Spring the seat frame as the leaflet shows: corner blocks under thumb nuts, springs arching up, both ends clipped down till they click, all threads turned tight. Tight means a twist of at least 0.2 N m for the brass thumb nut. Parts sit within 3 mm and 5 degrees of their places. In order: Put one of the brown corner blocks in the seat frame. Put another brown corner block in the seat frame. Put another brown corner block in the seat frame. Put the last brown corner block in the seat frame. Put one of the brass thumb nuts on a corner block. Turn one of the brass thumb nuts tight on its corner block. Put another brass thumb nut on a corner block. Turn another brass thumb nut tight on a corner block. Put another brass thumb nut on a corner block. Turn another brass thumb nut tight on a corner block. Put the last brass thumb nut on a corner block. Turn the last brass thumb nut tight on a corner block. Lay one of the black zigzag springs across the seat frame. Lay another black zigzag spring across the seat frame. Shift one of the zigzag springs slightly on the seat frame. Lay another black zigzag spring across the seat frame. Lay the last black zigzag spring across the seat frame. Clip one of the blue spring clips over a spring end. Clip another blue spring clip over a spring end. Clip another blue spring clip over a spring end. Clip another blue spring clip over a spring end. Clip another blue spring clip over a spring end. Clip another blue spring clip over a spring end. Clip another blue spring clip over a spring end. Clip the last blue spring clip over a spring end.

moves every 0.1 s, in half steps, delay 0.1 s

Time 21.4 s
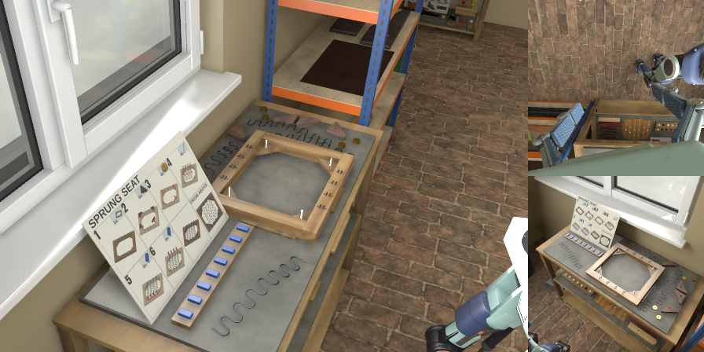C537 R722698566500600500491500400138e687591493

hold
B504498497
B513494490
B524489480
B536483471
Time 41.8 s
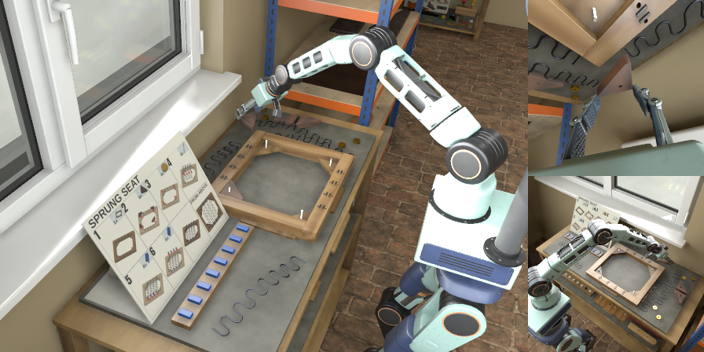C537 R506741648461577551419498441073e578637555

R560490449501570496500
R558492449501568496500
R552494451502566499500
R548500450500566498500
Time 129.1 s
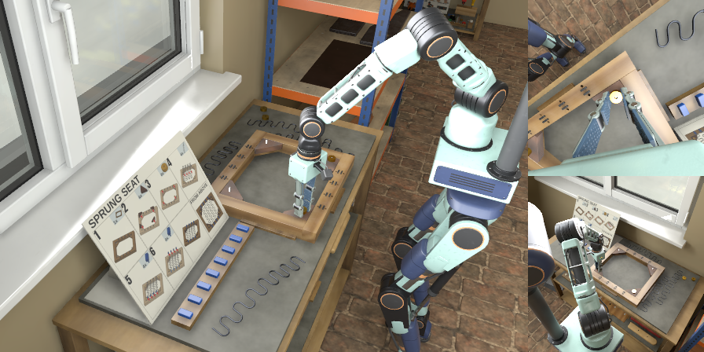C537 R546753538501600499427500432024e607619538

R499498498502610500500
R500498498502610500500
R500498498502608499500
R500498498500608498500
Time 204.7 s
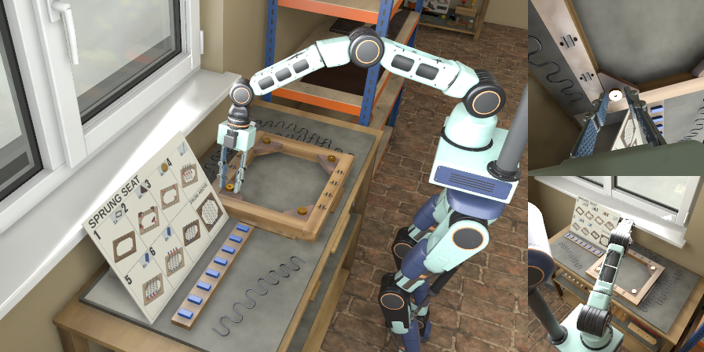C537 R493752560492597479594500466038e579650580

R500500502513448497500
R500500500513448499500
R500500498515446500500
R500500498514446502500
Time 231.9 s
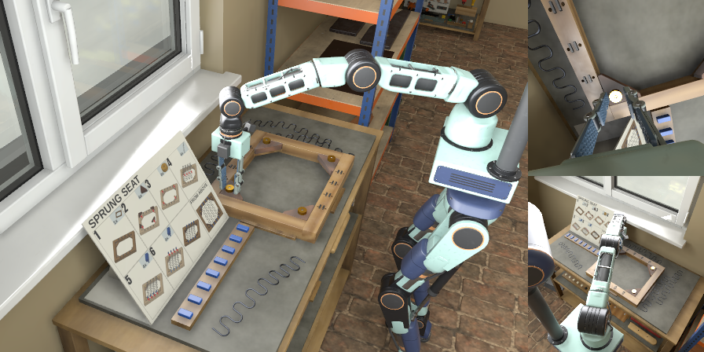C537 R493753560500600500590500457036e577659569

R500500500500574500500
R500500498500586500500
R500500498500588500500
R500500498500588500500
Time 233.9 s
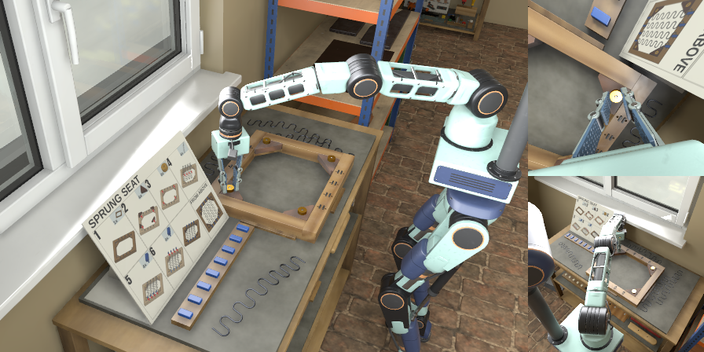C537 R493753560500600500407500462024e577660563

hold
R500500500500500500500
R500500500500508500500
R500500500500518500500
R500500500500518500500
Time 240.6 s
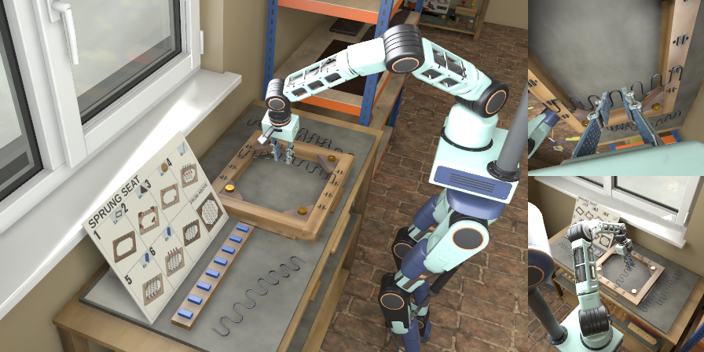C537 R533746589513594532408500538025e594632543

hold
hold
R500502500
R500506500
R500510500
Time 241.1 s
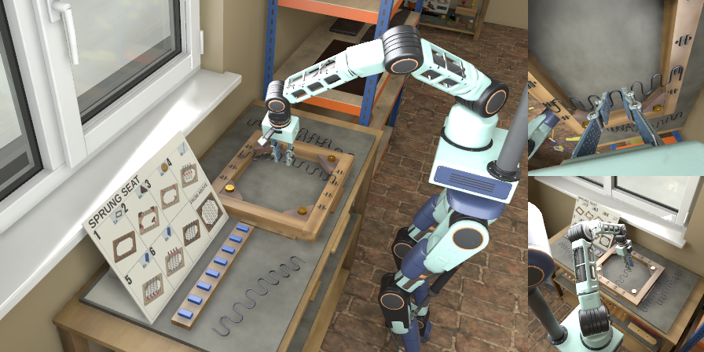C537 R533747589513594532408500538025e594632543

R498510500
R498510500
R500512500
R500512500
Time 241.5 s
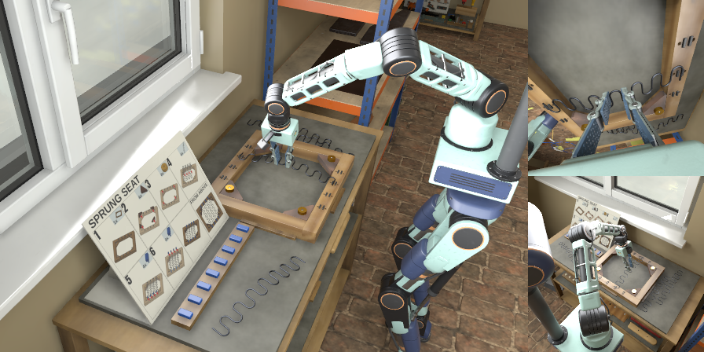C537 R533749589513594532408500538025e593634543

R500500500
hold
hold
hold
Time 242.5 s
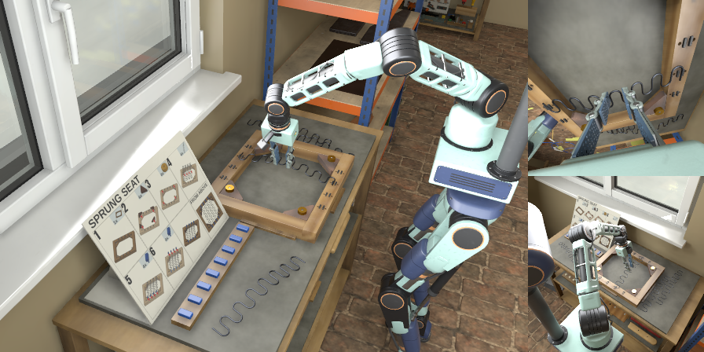C537 R533749589513594532408500538032e593634543

hold
hold
R502488500
R503478503
R510478519496500501500
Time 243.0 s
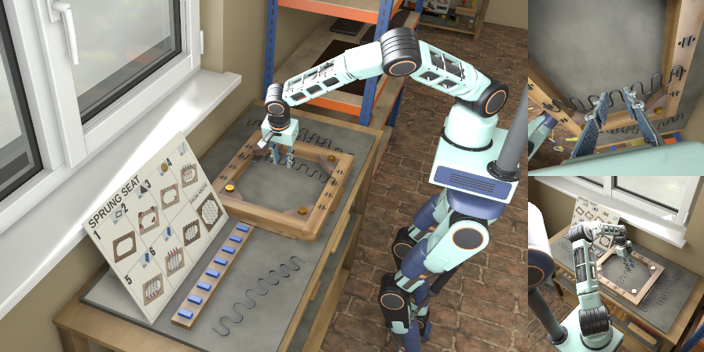C537 R533748589513594532408500538032e593633543

R517484537493500504500
R530492561488500505500
R537498575486500505500
R540500585484500506500
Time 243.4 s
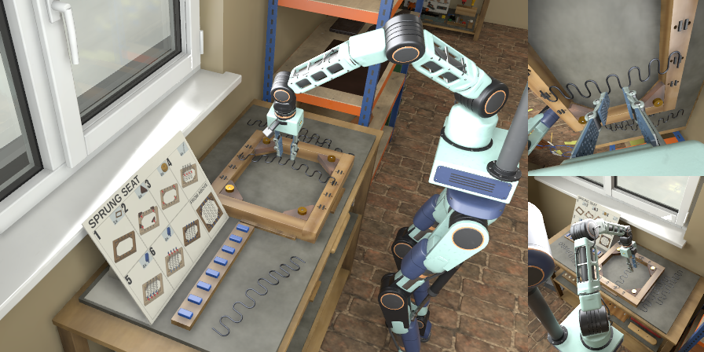C537 R537745597510596527407499538033e595626549

R541500589484500506500
R544500588484500506500
R542502585484500506500
R542502587484502506500
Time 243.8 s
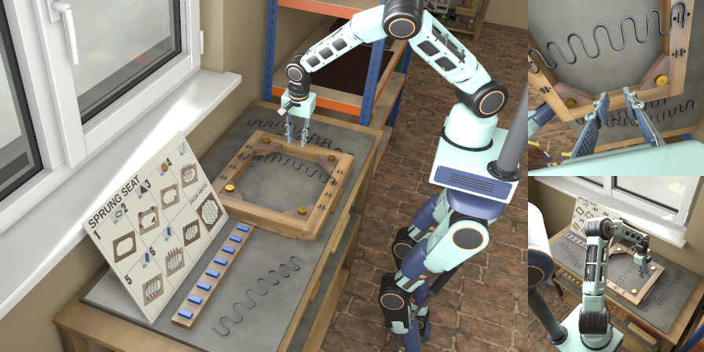C537 R547745619505599513408500538033e597617572

R540506585484502506500
R536516577486500507500
R530526561488500505500
R518528535493500502500
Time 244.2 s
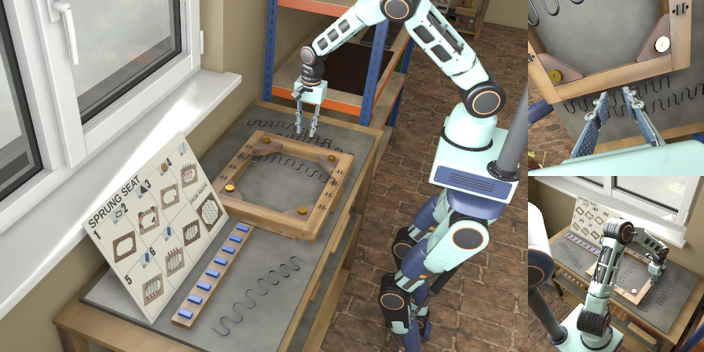C537 R555747635501600503408500539033e599616587

R507524514
R501514502
hold
hold
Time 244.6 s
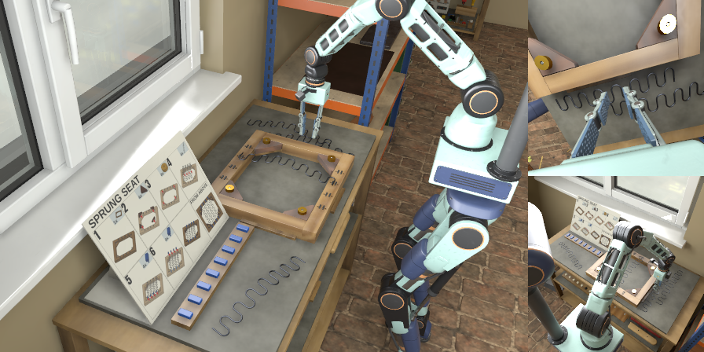C537 R557752639500600500408500539033e598618594

hold
R498510501
R497518503
R498524501
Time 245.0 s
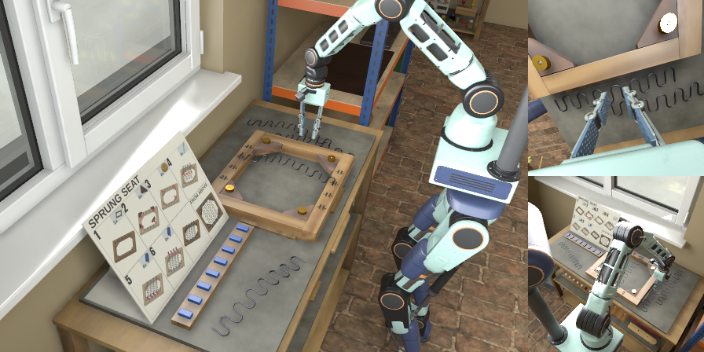C537 R557754640500600500408500539033e597619595

R498526500
R500524500
R500518500
R500508502
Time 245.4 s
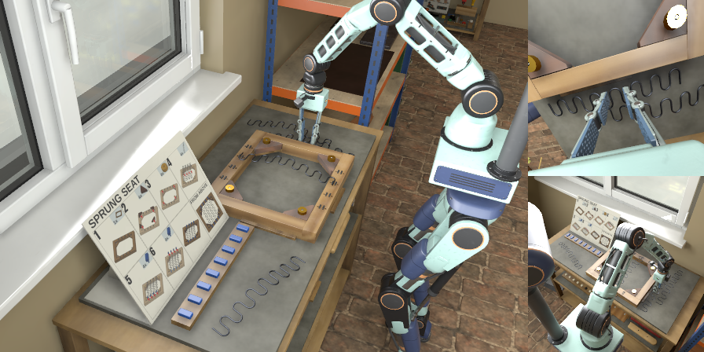C537 R557759640500600500408500539032e595622596

hold
hold
R500500500500500500487
hold
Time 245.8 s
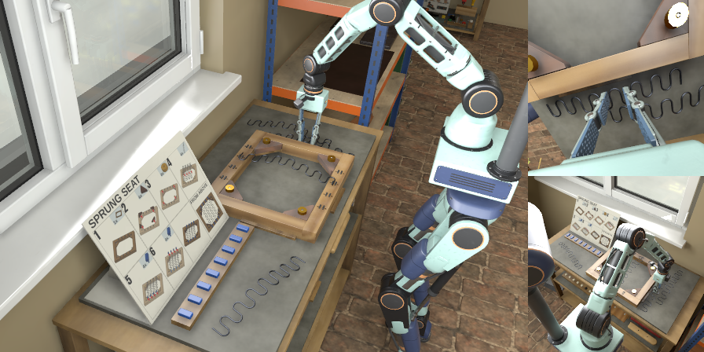C537 R557759640500600500408500539032e595623596

hold
hold
hold
R500500500500500500492
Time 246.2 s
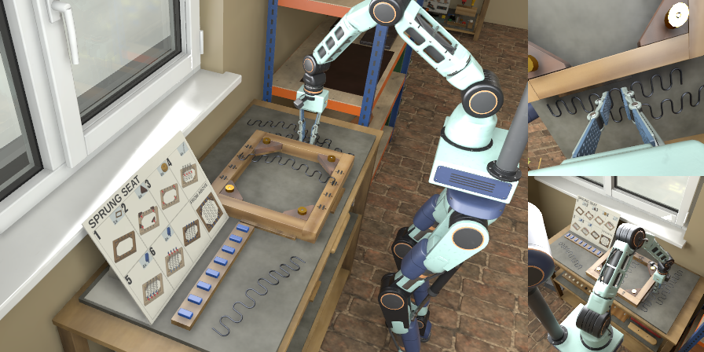C537 R557759640500600500408500539026e595623596

hold
hold
R500488500
R500472500
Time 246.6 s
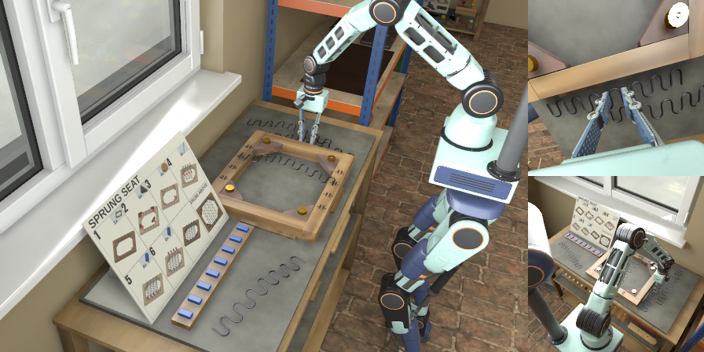C537 R557759640500600500408500539025e595623596

R499446498
R498426491
R493412480
R485412469
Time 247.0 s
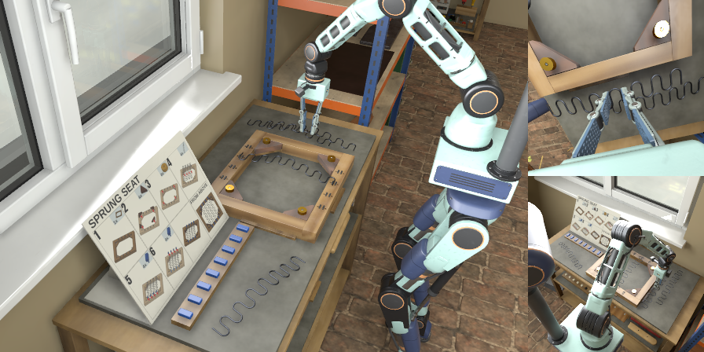C537 R556746639499600500408499539025e599616593

R474424450
R466442431
R461468418
R457490411
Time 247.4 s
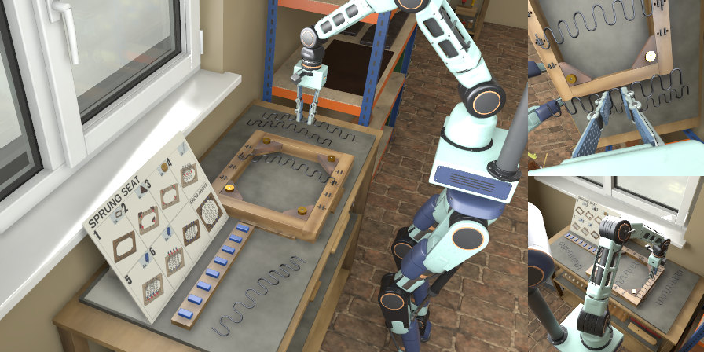C537 R549730624500600500408500539025e606608581

R456516412
R460534422
R471554443
R482566465
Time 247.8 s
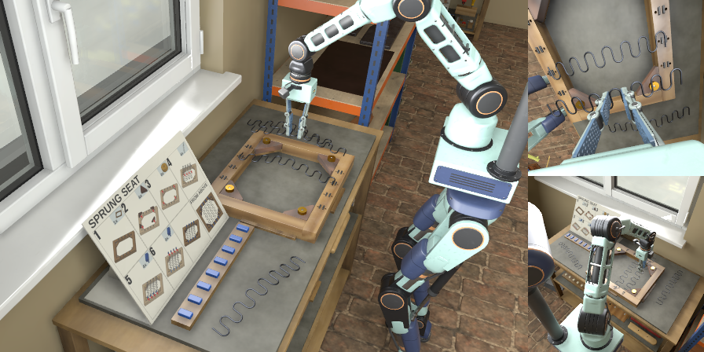C537 R541737607501600500408500539025e601613573

R492554483
R497536495
R500516500
hold
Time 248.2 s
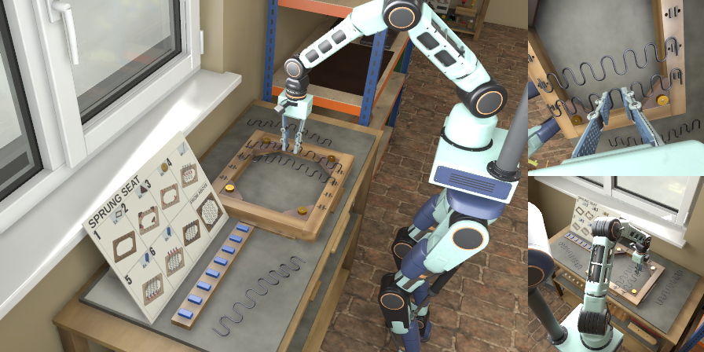C537 R539746605500600500408500539025e597617573

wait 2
R502502500
R502506500
R500510500
R500512500
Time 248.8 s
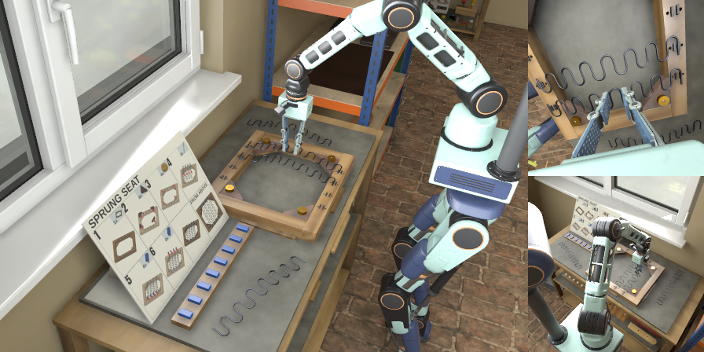C537 R540747605500600500408500539025e597617573

R500512500
R500510500
R500508500
R500500500
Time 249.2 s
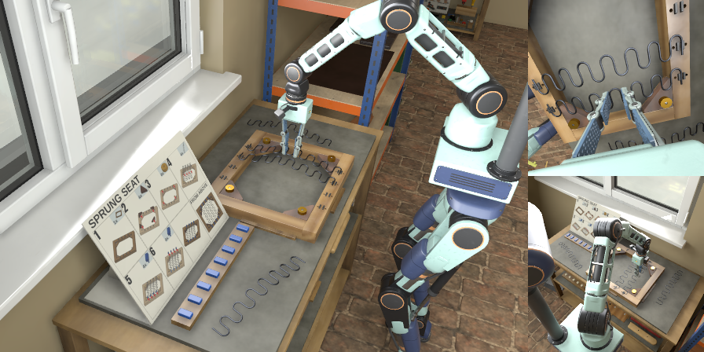C537 R540749605500600500408500539025e596618573

hold
hold
hold
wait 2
R500500500500500500510
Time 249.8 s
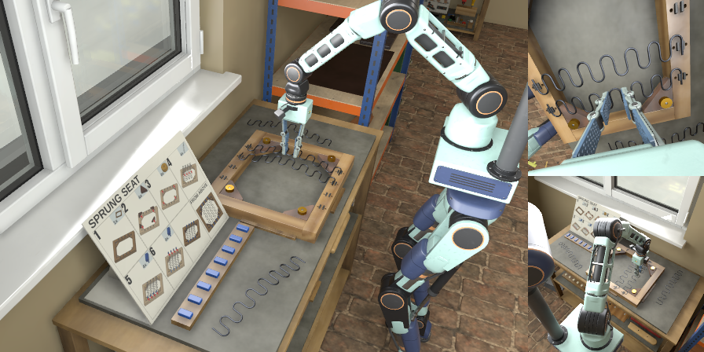C537 R540749605500600500408500539025e596618573

R500500500500500500507
hold
hold
hold
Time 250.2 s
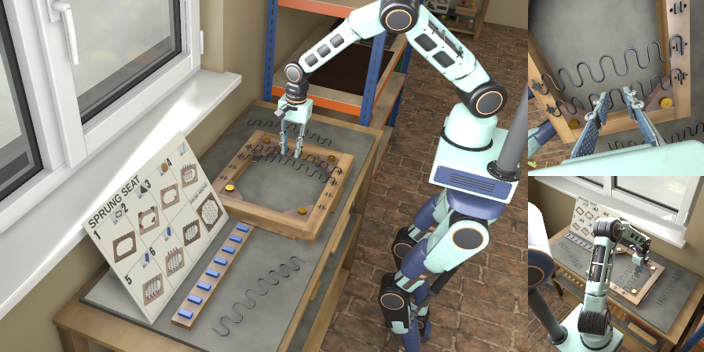C537 R540749605500600500408500539033e596618573

hold
R500486500
R499474498
R494470484
R486474465
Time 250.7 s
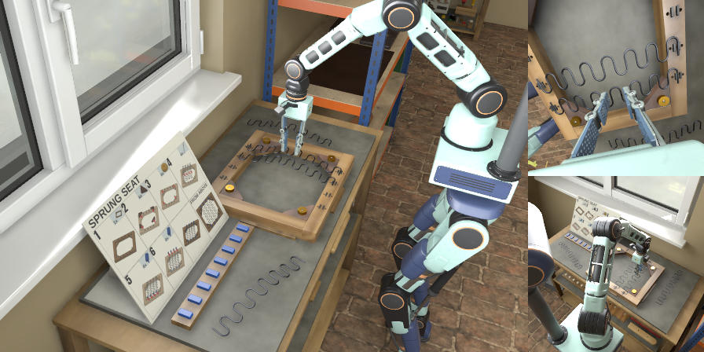C537 R539746604500600500408500539033e597617573

R475484444
R471496435500498500500
R478508447
R487514472
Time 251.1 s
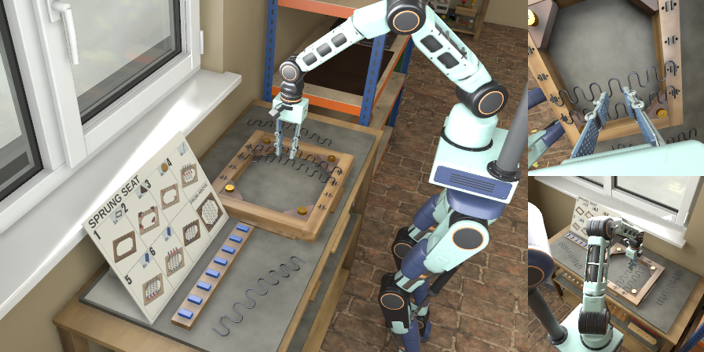C537 R534743591500600500407500538033e597617566

R495512488
R499504498
hold
hold
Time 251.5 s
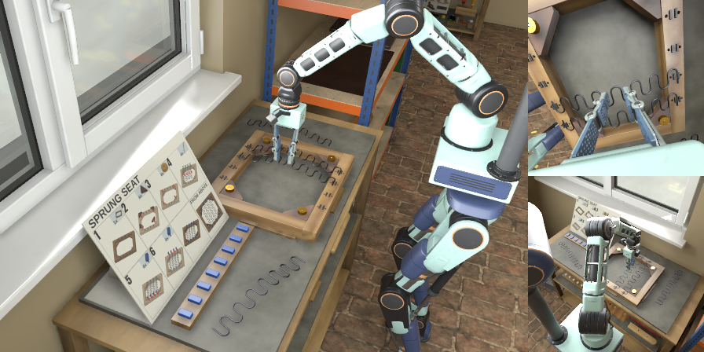C537 R533745590500600500407500538033e597618565

R500504500
R500510500
R500516500
R500518502
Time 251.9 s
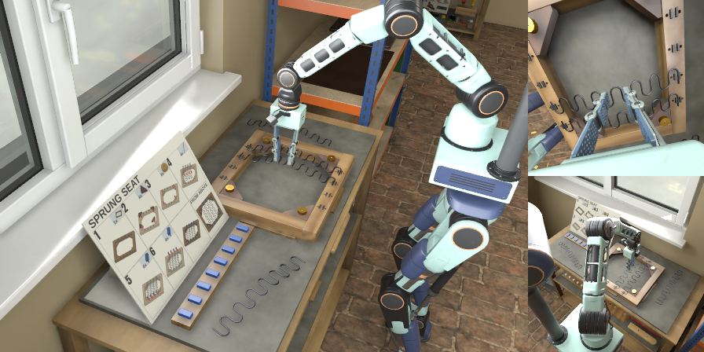C537 R533747590500600500407500538033e596619566

R500514502
R500510500
hold
hold
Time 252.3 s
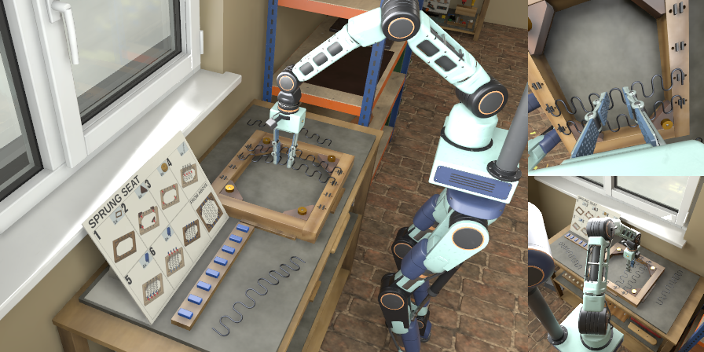C537 R533749590500600500407500538033e595620566

R498500500500500500487
hold
hold
hold
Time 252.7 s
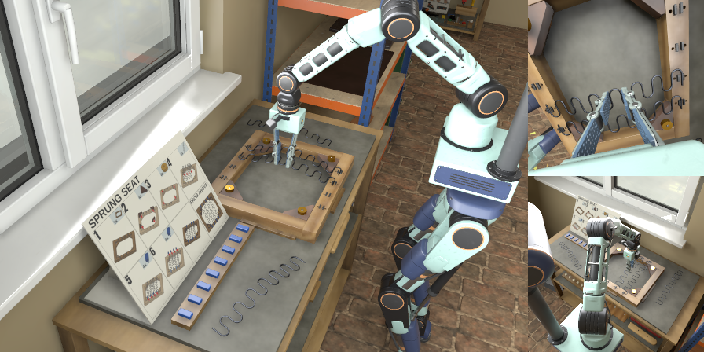C537 R533749590500600500407500538026e595620566

hold
R500500500500500500492
hold
hold
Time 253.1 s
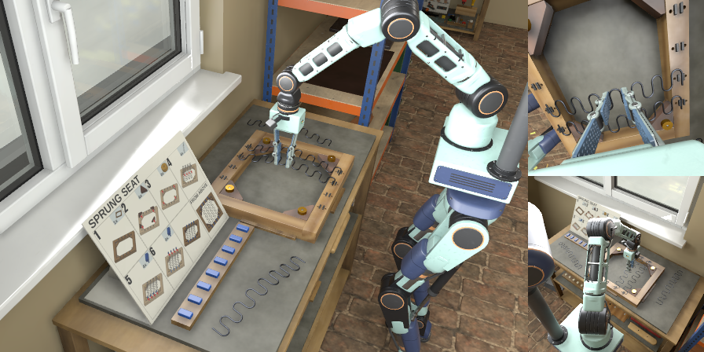C537 R533749590500600500407500538025e595621566

R502502500
R502506499
R502508499
R500506500
R500500500
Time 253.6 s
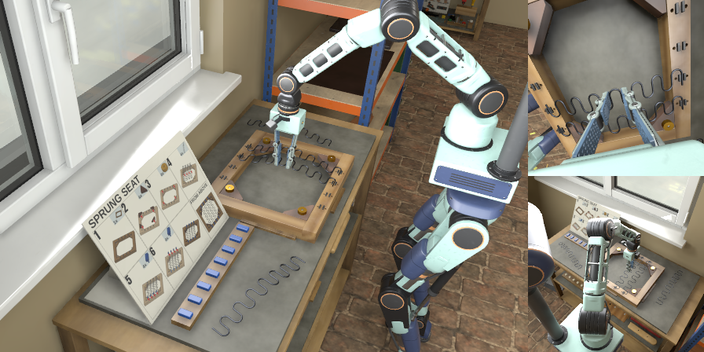C537 R533750590500600500407500538025e594621566

hold
hold
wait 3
R500500500500500498510
R500500500500500498506
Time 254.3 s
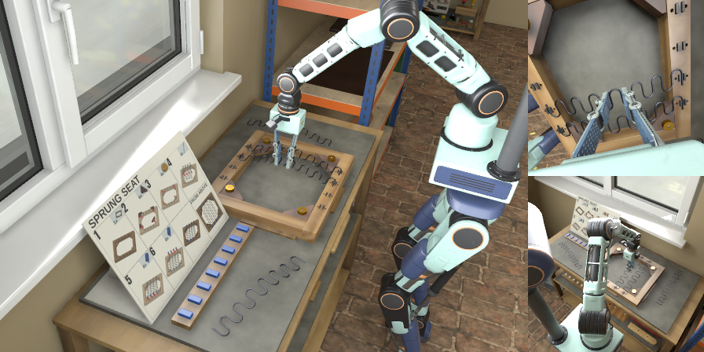C537 R533750590500600500407500538025e595621566

hold
hold
hold
hold
R500488500
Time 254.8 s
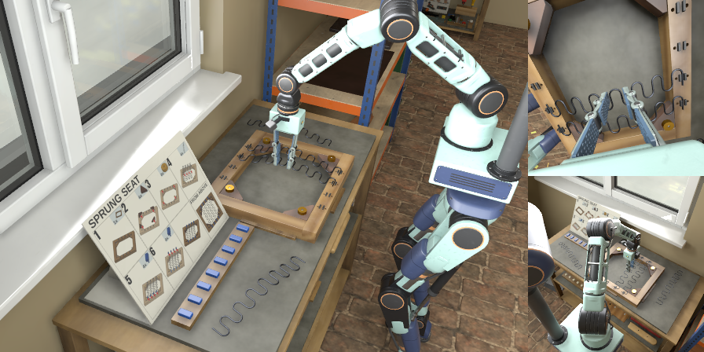C537 R533750590500600500407500538031e594621566

R499474504
R501462521
R503460544
R505476571
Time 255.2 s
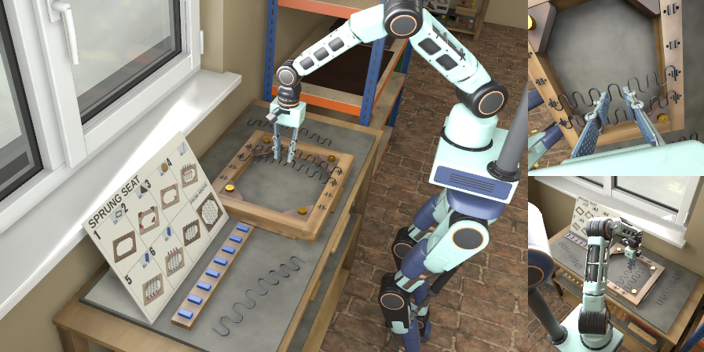C537 R533744593500600500407500538031e596619566

R505492592498502500500
R505500600
R505500602
R505502600
